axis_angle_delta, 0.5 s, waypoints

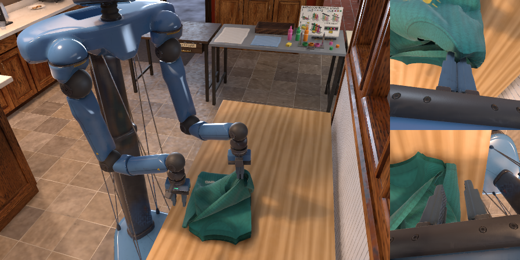R 418 -50 1005, 0 0 -100, -78 -63 0, 31. L 517 216 1049, 10 -1 -100, 77 63 7, 5. Base. Camera 1172 -585 2034, -62 53 -58, 67 74 -4

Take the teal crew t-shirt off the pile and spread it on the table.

right position: 0.3 1.8 -4.5; rotation: -0.16 -0.98 -0.07 0.4; gripper: 0.6
left position: 0.0 0.0 0.0; gripper: 0.6
base: 0.0 0.0 0.0
